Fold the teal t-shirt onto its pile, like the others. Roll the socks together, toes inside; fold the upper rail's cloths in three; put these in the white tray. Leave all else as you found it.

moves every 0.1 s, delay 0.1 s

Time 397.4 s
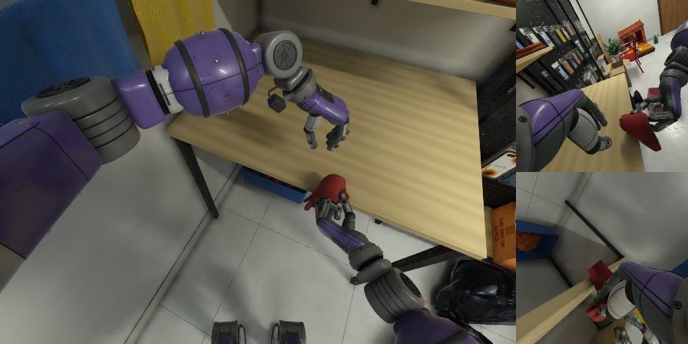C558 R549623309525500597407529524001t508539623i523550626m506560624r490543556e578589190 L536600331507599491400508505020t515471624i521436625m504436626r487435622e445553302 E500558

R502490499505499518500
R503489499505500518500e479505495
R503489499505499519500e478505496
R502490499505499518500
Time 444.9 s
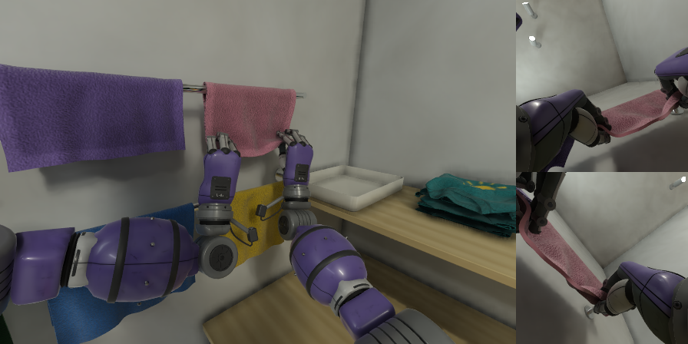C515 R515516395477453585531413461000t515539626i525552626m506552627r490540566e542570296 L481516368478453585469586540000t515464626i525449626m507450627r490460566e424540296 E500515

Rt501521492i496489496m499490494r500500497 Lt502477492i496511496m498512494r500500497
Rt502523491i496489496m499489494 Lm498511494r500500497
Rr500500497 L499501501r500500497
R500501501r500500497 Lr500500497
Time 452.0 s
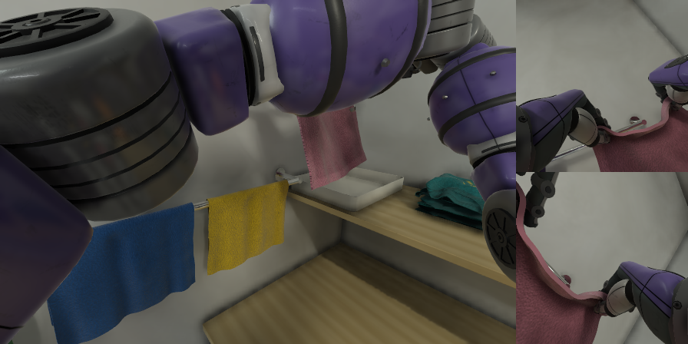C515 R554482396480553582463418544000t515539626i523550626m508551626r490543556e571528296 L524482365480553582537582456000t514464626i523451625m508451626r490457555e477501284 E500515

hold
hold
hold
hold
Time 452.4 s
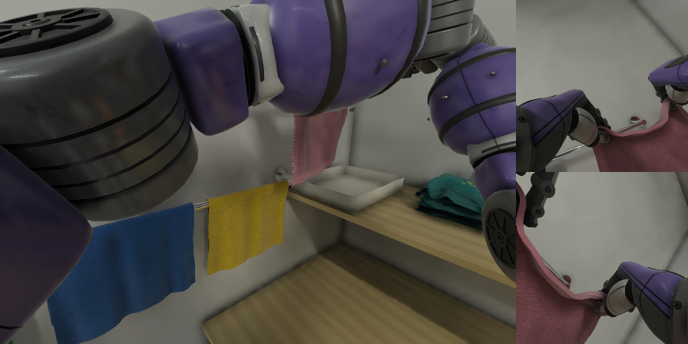C515 R554482396480553582463418544000t515539626i523550626m508551626r490543556e571528296 L524482365480553582537582456000t514464626i523451625m508451626r490457555e477501284 E500515

hold
hold
hold
hold
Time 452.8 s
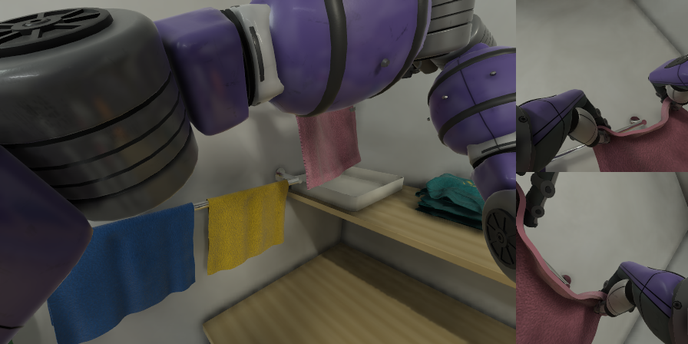C515 R554482396480553582463418544000t515539626i523550626m508551626r490543556e571528296 L524482365480553582537582456000t514464626i523451625m508451626r490457555e477501284 E500515

hold
hold
hold
hold
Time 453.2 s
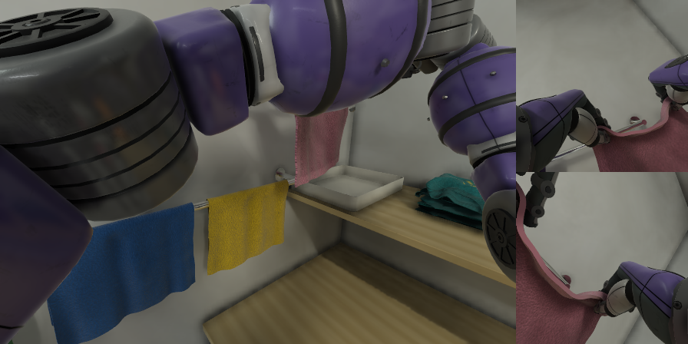C515 R554482396480553582463418544000t515539626i523550626m508551626r490543556e571528296 L524482365480553582537582456000t514464626i523451625m508451626r490457555e477501284 E500515

hold
hold
hold
hold
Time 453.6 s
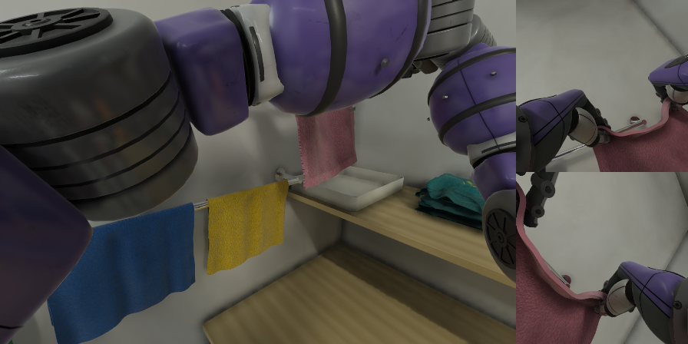C515 R554482396480553582463418544000t515539626i523550626m508551626r490543556e571528296 L524482365480553582537582456000t514464626i523451625m508451626r490457555e477501284 E500515

hold
hold
hold
hold
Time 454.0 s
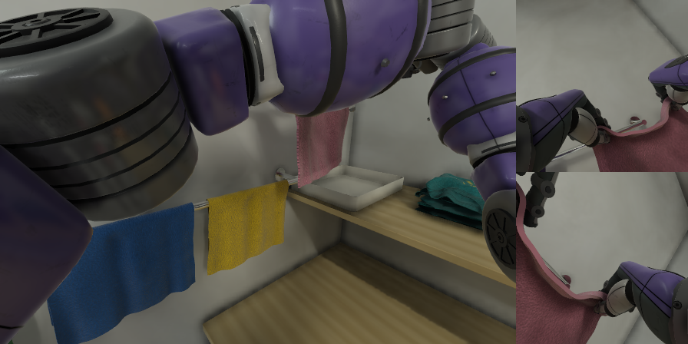C515 R554482396480553582463418544000t515539626i523550626m508551626r490543556e571528296 L524482365480553582537582456000t514464626i523451625m508451626r490457555e477501284 E500515

hold
hold
hold
hold
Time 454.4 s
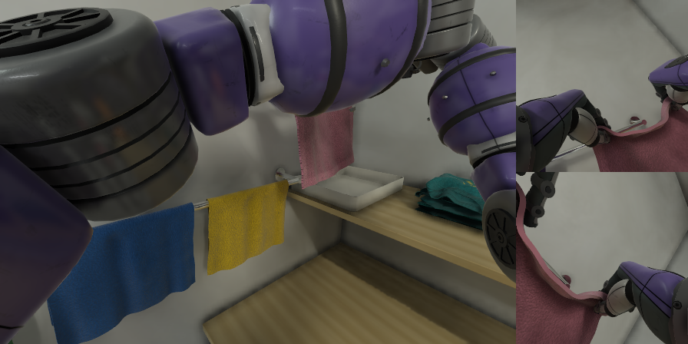C515 R554482396480553582463418544000t515539626i523550626m508551626r490543556e571528296 L524482365480553582537582456000t514464626i523451625m508451626r490457555e477501284 E500515

hold
hold
hold
hold
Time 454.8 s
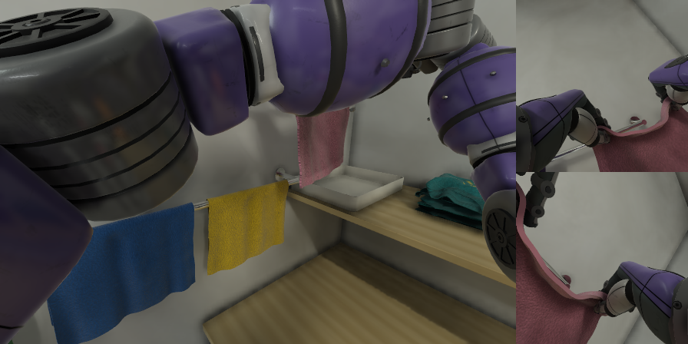C515 R554482396480553582463418544000t515539626i523550626m508551626r490543556e571528296 L524482365480553582537582456000t514464626i523451625m508451626r490457555e477501284 E500515

hold
hold
hold
hold
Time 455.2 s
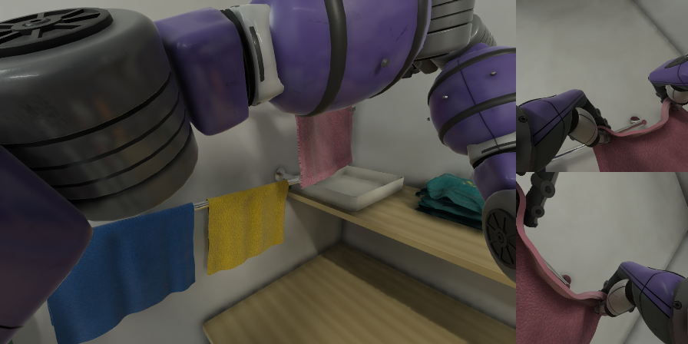C515 R554482396480553582463418544000t515539626i523550626m508551626r490543556e571528296 L524482365480553582537582456000t514464626i523451625m508451626r490457555e477501284 E500515

hold
hold
hold
hold
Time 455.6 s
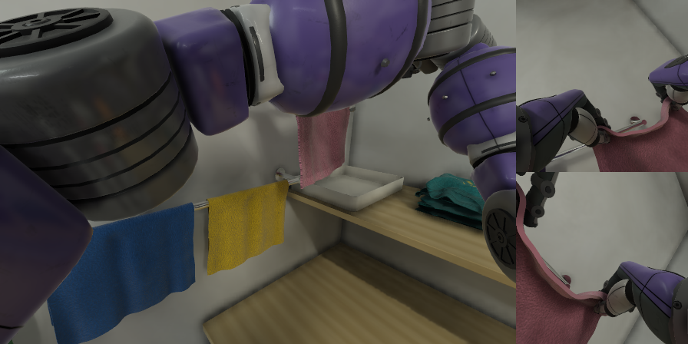C515 R554482396480553582463418544000t515539626i523550626m508551626r490543556e571528296 L524482365480553582537582456000t514464626i523451625m508451626r490457555e477501284 E500515

hold
hold
hold
hold
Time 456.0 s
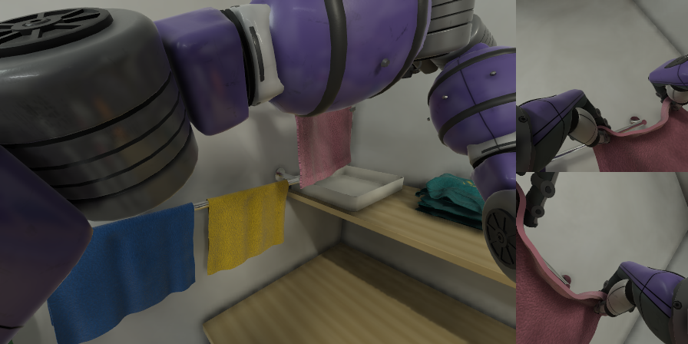C515 R554482396480553582463418544000t515539626i523550626m508551626r490543556e571528296 L524482365480553582537582456000t514464626i523451625m508451626r490457555e477501284 E500515

hold
hold
hold
hold
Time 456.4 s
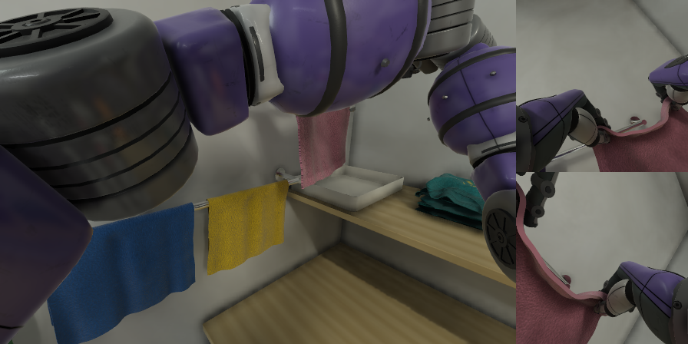C515 R554482396480553582463418544000t515539626i523550626m508551626r490543556e571528296 L524482365480553582537582456000t514464626i523451625m508451626r490457555e477501284 E500515

hold
hold
hold
hold
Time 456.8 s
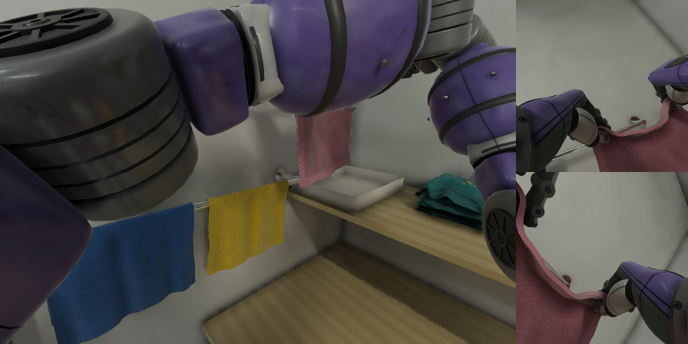C515 R554482396480553582463418544000t515539626i523550626m508551626r490543556e571528296 L524482365480553582537582456000t514464626i523451625m508451626r490457555e477501284 E500515

hold
hold
hold
hold
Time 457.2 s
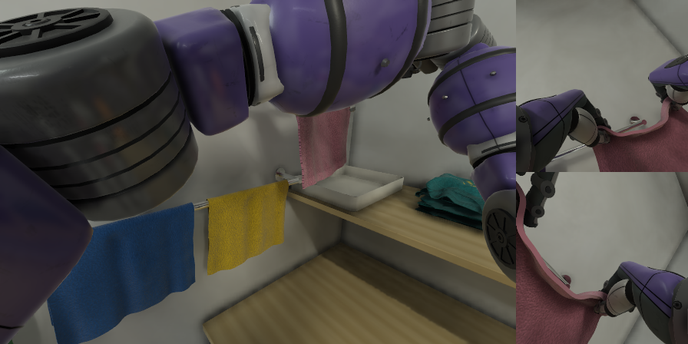C515 R554482396480553582463418544000t515539626i523550626m508551626r490543556e571528296 L524482365480553582537582456000t514464626i523451625m508451626r490457555e477501284 E500515

hold
hold
hold
hold
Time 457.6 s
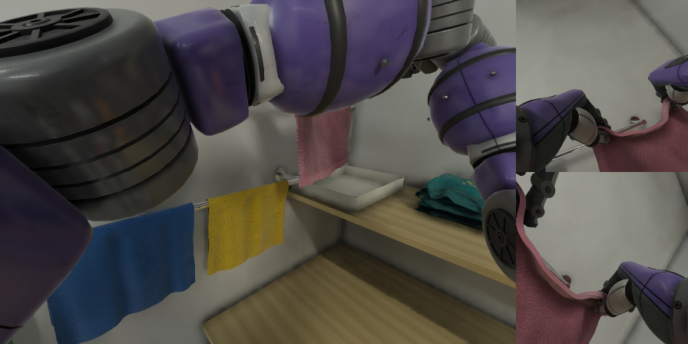C515 R554482396480553582463418544000t515539626i523550626m508551626r490543556e571528296 L524482365480553582537582456000t514464626i523451625m508451626r490457555e477501284 E500515

hold
hold
B503500499
B512500494
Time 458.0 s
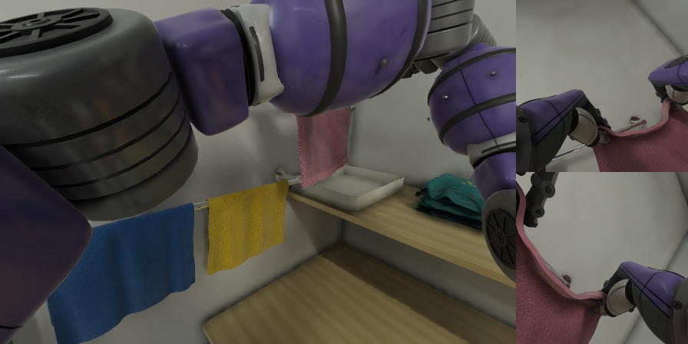C515 R554482396480553582463418544000t515539626i523550626m508551626r490543556e571528296 L524482365480553582537582456000t514464626i523451625m508451626r490457555e477501284 E500515

B525500488
B540499481
B551499476
R501503505 B559498472
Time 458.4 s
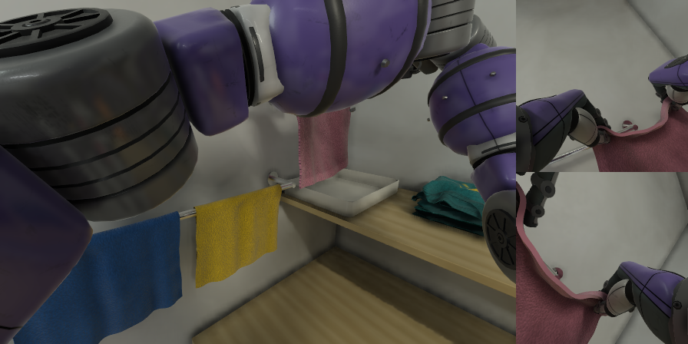C515 R554482396480553582463418544000t515539626i523550626m508551626r490543556e570528295 L524482365480553583537582456000t514464626i523451625m508451626r490457555e477501282 E500515

B564498470
B563498471
B560498472
B551498475
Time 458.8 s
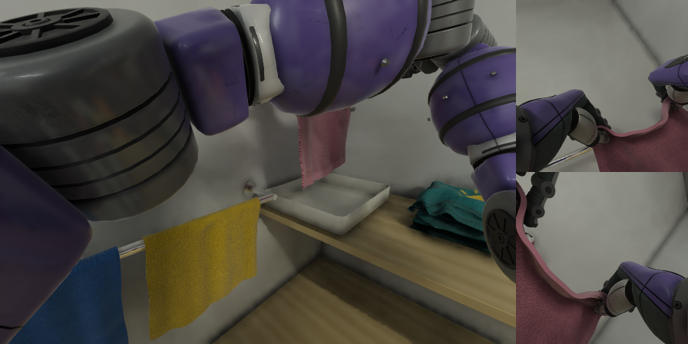C515 R554482396480553582463418544000t515539626i523550626m508551626r490543556e570528293 L524482365480553582537582456000t514464626i523451625m508451626r490457555e476501280 E500515

B542499480
B528500486
B514500493
hold
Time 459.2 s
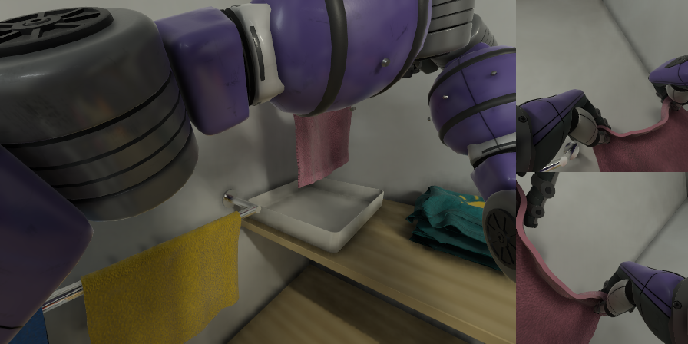C515 R554482396479554582463418544000t515539626i523550626m508551626r490543556e571528295 L524482365480553582537582456000t514464626i523451625m508451626r490457555e477501282 E500515

hold
hold
hold
hold
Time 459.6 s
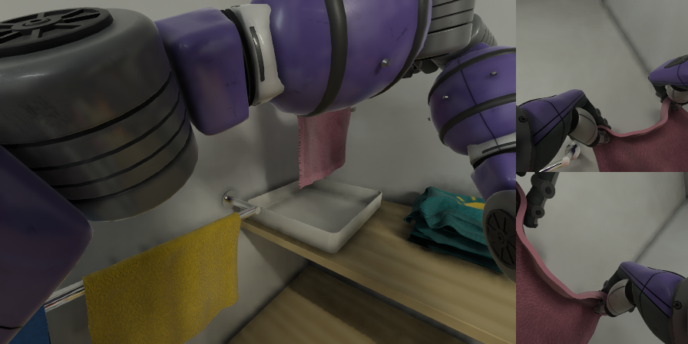C515 R554482396480553582463418544000t515539626i523550626m508551626r490543556e571528297 L524482365480553582537582456000t514464626i523451625m508451626r490457555e477501284 E500515

hold
hold
hold
hold
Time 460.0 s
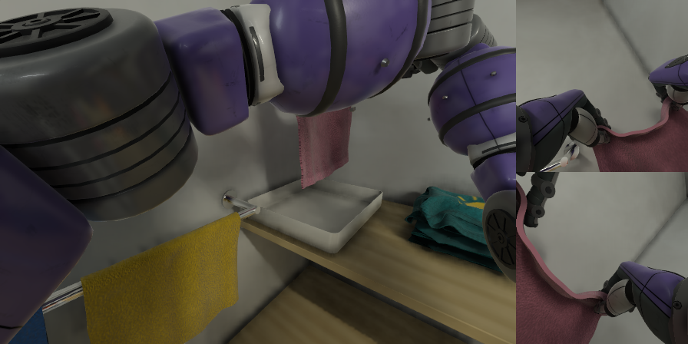C515 R554482396480553582463418544000t515539626i523550626m508551626r490543556e571528296 L524482365480553582537582456000t514464626i523451625m508451626r490457555e477501284 E500515

hold
hold
hold
hold
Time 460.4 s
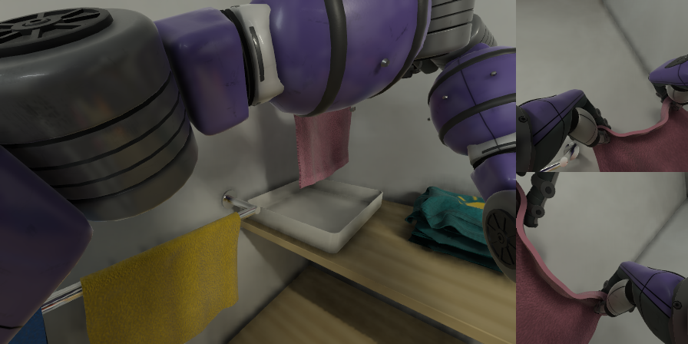C515 R554482396480553582463418544000t515539626i523550626m508551626r490543556e571528296 L524482365480553582537582456000t514464626i523451625m508451626r490457555e477501284 E500515

hold
hold
hold
hold
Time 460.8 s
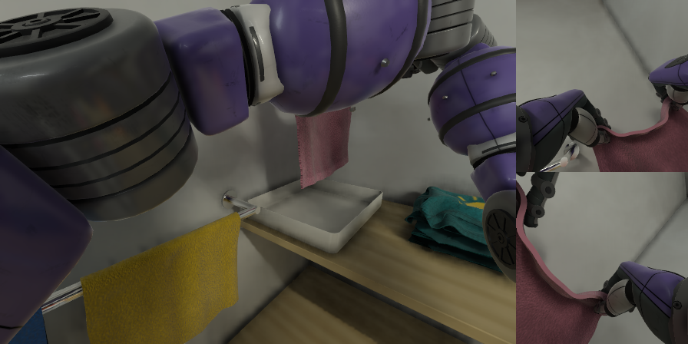C515 R554482396480553582463418544000t515539626i523550626m508551626r490543556e571528296 L524482365480553582537582456000t514464626i523451625m508451626r490457555e477501284 E500515

hold
hold
hold
hold
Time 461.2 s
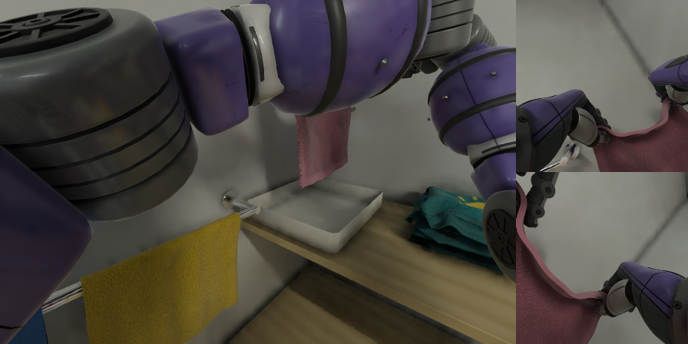C515 R554482396480553582463418544000t515539626i523550626m508551626r490543556e571528296 L524482365480553582537582456000t514464626i523451625m508451626r490457555e477501284 E500515

hold
hold
R499505501499500499500 L499504501499500499500
R497510503 L497508502
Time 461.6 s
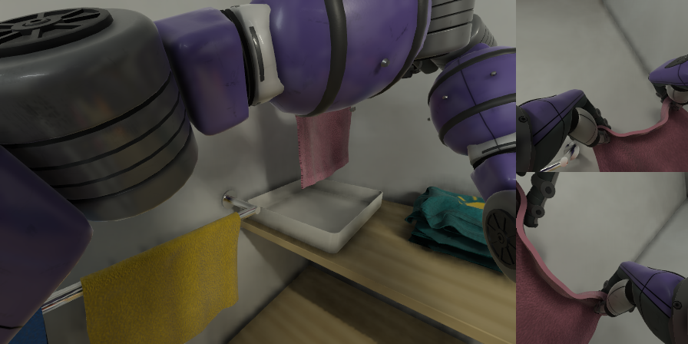C515 R554482396480553582463418544000t515539626i523550626m508551626r490543556e571528296 L524482365480553582537582456000t514464626i523451625m508451626r490457555e477501284 E500515

R496515505498500498500 L496513504498500498500
R494519507497500498500 L494515506497500498500
R494521507497500497500 L495516506497500497500
R494522507497500497500 L494517506497500497500
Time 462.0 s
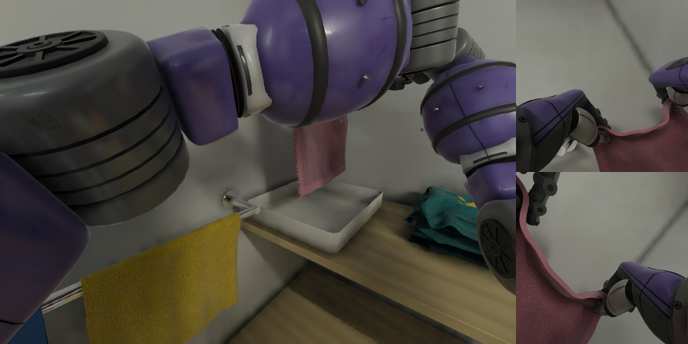C515 R552489398481557580461421547000t515539626i523550626m508551626r490543556e571531297 L522488366482556581539580453000t514464626i523451625m508451626r490457555e475503286 E500515

R494521507497500497500 L494517505496500497500
R493521506497500497500 L494518505496500497500
R494519505497500498500 L495516504497500498500
R496518504497500498500 L496515504497499498500
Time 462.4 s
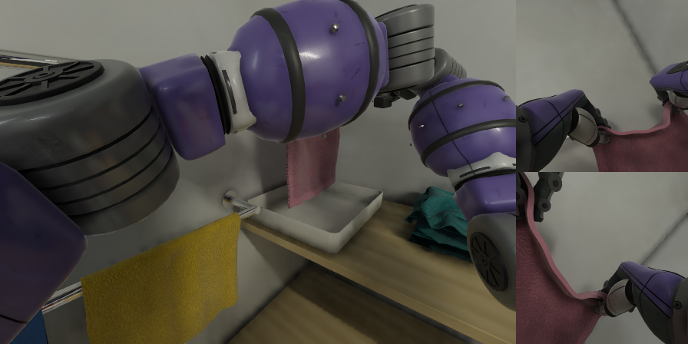C515 R550498401484561578457424550000t515539626i523550626m508551626r490543556e570535298 L520495368484561578542575450000t514464626i523451625m508451626r490457555e472506289 E500515

R498514503497500498500 L499513502497499498500
R500513501497500498500 L500512500497500498500
R501511499497500498500 L501511499497500498500e496501500
R502510498497500497500 L501511499497500497500
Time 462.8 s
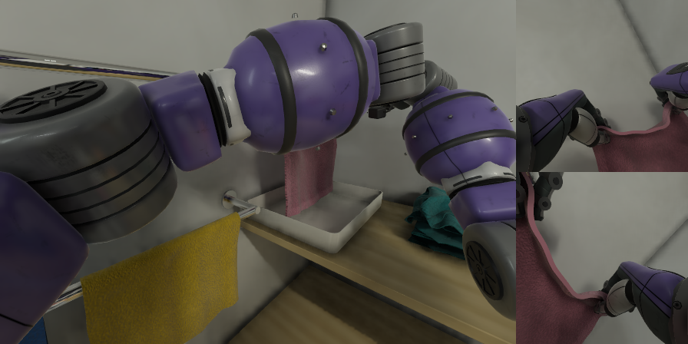C515 R549504402485564575456428553000t515539626i523550626m508551626r490543556e569537298 L519501369486564575544572447000t514464626i523451625m508451626r490457555e470509290 E500515

R504509497497500497500 L504509497498500498500
R506509495497500498500 L506509495497500498500e503500499
R507509494497500498500 L507509494497500497500e503496497
R507509494497500497500 L507509493496500497500t503476491e503496497
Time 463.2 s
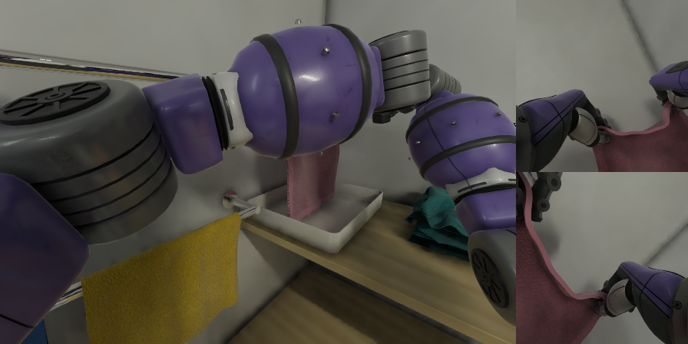C515 R551508400488568573453432556000t515539626i523550626m508551626r490543556e571539297 L521505368488568573547568444000t514464626i523451625m508451626r490457555e471509290 E500515

R507509494496500496500 L507509493496500497500
R507510494495500496500 L507510494495500496500m497510494
R507511494495500496500 L507511494495500496500e504499498
R507510493495500496500 L507510494495500496500e504495496
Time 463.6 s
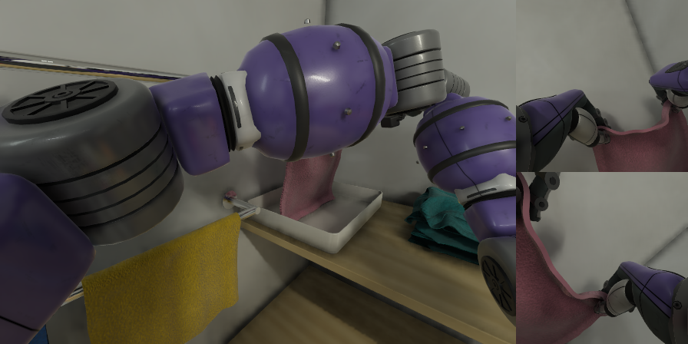C515 R554513398492572568450438560000t515539626i523550626m508551626r490543556e574541297 L524510365492573568550562440000t514464626i523451625m507451626r490457555e472509290 E500515

R507510493495500496500 L507509493495500496500
R507509493495500496500 L507509493495500496500
R508511494495500496500 L508511494495500496500e505499498
R508511494495500496500 L508511494495500496500e504497497
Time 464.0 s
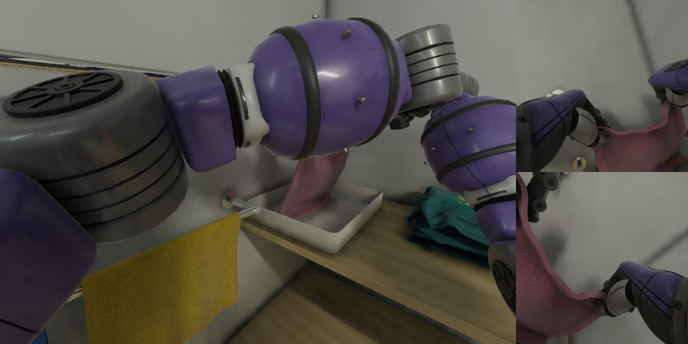C515 R557517394496577563446445564000t515539626i523550626m508551626r490543556e576542296 L527514362496578563554555436000t514464626i523451625m507451626r490457555e474508289 E500515

R507510494495500496500 L507509493496500496500e502498498
R507510493495500496500 L507510493495500496500e504502500
R507510493495500496500 L507511494495500496500e504502500
R508510494495500496500 L507511494495500496500e503498498
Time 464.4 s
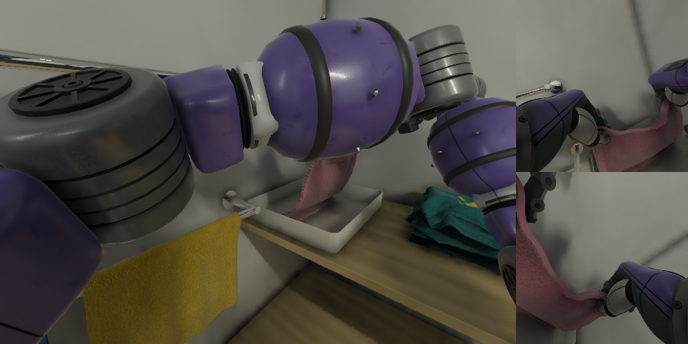C515 R561521392501582558443453567000t515539626i523550626m508551626r490543556e578542295 L531518359500582558557547433000t514464626i523451625m507451626r490457555e475507288 E500515

R507511494495500496500 L507511493495500496500e503496497
R507511494495500497500 L507510493495500497500
R506507494496500497500 L506507495496500497500
R504505496 L504505497
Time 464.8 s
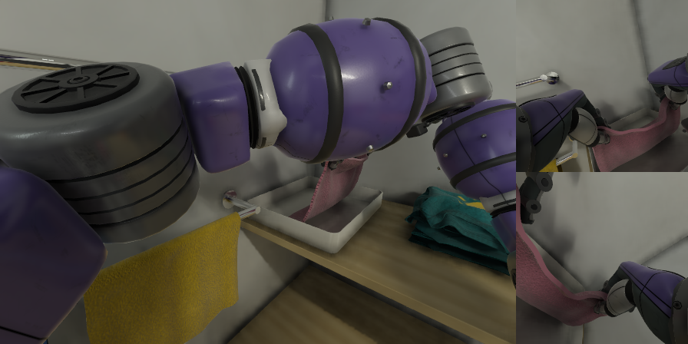C515 R564526389505585552441460570000t515539626i523550626m508551626r490543556e580543294 L534523356505585552559540430000t514464626i523451625m507451626r490457555e477507288 E500515

R502503498499500499500 L502503499499500499500
hold
L500500500
hold
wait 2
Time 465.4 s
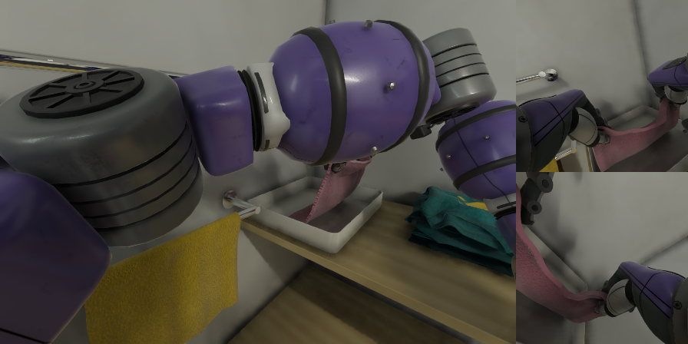C515 R565527388506586551441462571000t515539626i523550626m508551626r490543556e581543294 L535524355506586551560538429000t514464626i523451625m507451626r490457555e477508288 E500515

Re504497498
Re510494495
R500499500e514491493
Re515489492
Re514488491
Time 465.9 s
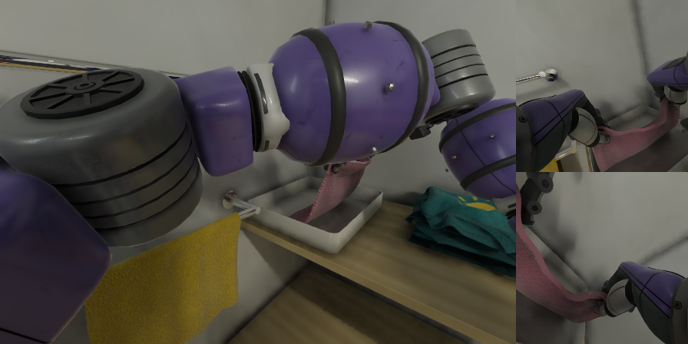C515 R565527388506586551440462571000t515539626i523550626m508551626r490543556e584541292 L535524355506586551560538429000t514464626i523451625m507451626r490457555e477508288 E500515

Re513488491
Re512488491
Re510489492
hold
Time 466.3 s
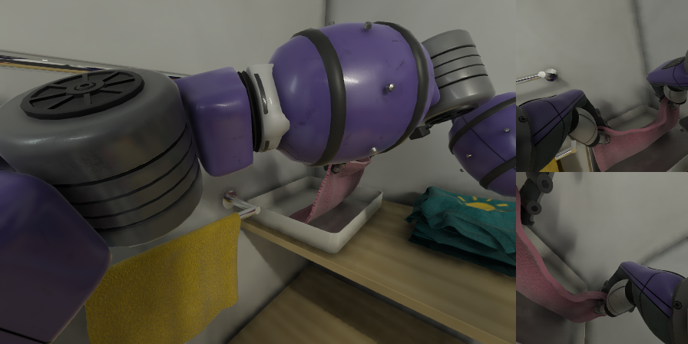C515 R565527388506586551441463571000t515539626i523550626m508551626r490543556e590536289 L535524355506586551560538429000t514464626i523451625m507451626r490457555e477508288 E500515

hold
hold
hold
hold
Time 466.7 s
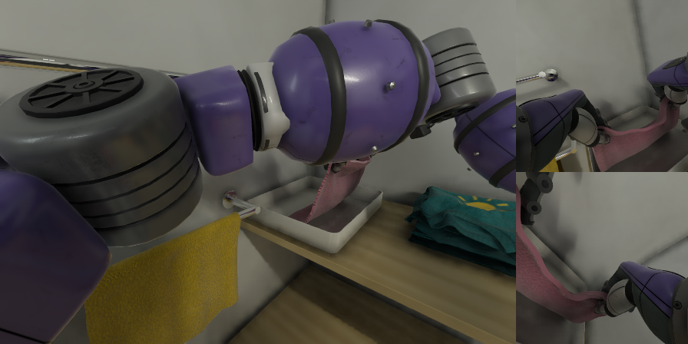C515 R565527388506586551441462571000t515539626i523550626m508551626r490543556e591534288 L535524355506586551560538429000t514464626i523451625m507451626r490457555e477508288 E500515

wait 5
R498501502 L498501502
R496501504 L495501504
R493501507 L492501507
R491501508 L490502508
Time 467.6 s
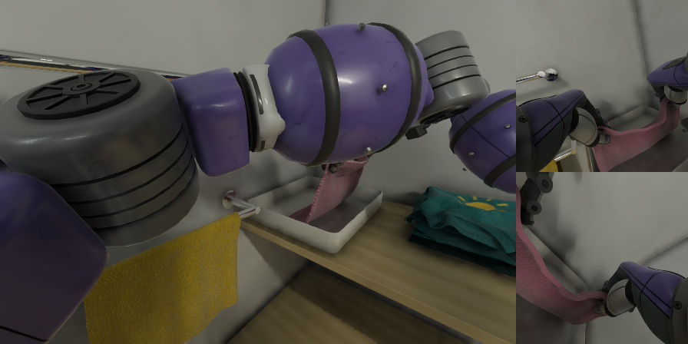C515 R564527389506586551441462571000t515539626i523550626m508551626r490543556e590534288 L533524356506586551560538429000t514464626i523451625m507451626r490457555e476508288 E500515

R489503509 L490503509
R490504509 L490504509
R490505509 L491505509
R491507508 L491507508
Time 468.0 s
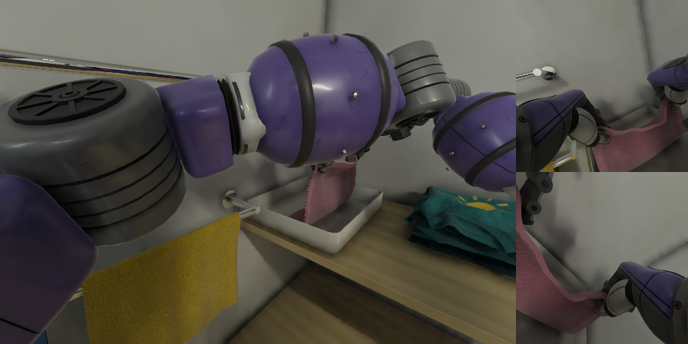C515 R559528393506586551440462571000t515539626i523550626m508551626r490543556e586534291 L529526360506586551560538429000t514464626i523451625m507451626r490457555e473509290 E500515

R491509508 L491508508
R491510509 L490510508
R491511509501500500500 L491511508
R490512508 L490512509
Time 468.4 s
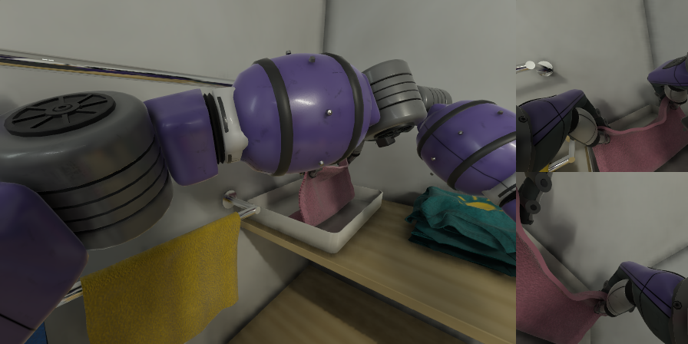C515 R556532396506586551440462571000t515539626i523550626m508551626r490543556e582534293 L525529363506586551560538429000t514464626i523451625m507451626r490457555e469511292 E500515

R491513508 L491512509501500500500
R491513509 L491512508e491503503
R491512509501500501500 L491512508
R491512508 L491512508500500501500
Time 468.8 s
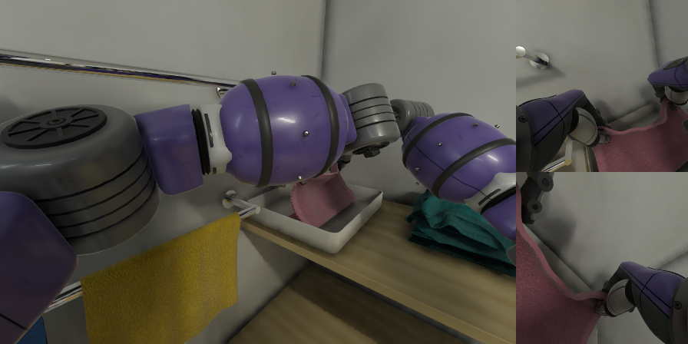C515 R552537400506586551440462571000t515539626i523550626m508551626r490543556e579536294 L522534367506585552560539430000t514464626i523451625m507451626r490457555e466513293 E500515

R491512508 L490512508
R490513508 L491513508
R490512508 L491512509501500500500
R491511508501500500500 L491512509
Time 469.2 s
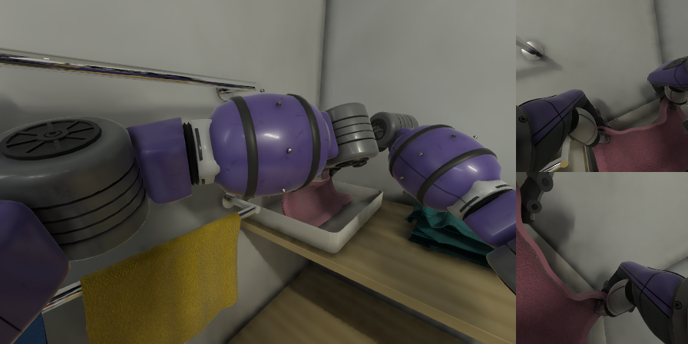C515 R548542403505585552441461570000t515539626i523550626m508551626r490543556e576538296 L518539370505585552559539430000t514464626i523451625m507451626r490457555e462515295 E500515

R491512509 L490512508
R491512508501500501500 L491511508501500501500
R492509506 L493509507
R495507505 L495507505
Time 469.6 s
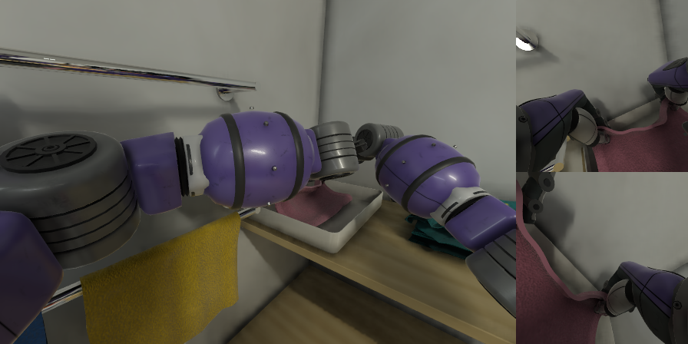C515 R544547407504585553441459570000t515539626i523550626m508551626r490543556e572540297 L514544374504585553559541430000t514464626i523451625m507451626r490457555e459518296 E500515

L497503502
L499501500
hold
hold
hold
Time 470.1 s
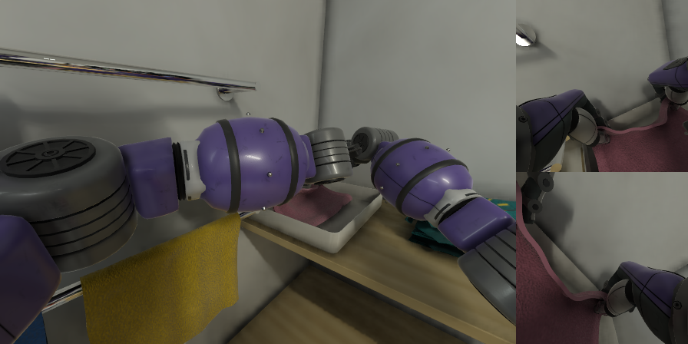C515 R543548408504585553441459570000t515539626i523550626m508551626r490543556e570541298 L513545375504585553559541430000t514464626i523451625m507451626r490457555e458520297 E500515

hold
R501501499499500499500 L502501499499500499500
R503501497498500499500 L504501497
R505502496498500498500 L506502495498500498500
R506502495497500497500 L507503493497500498500
